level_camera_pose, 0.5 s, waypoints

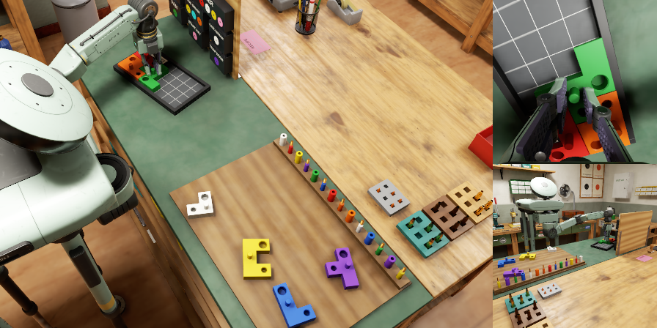R -270 1127 1219, 0 100 0, -88 0 -47, 21. Base. Camera 2079, 3 81 59, 100 -4 0
R433782555500600500412500453021 B500500500

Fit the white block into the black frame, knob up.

R439772537
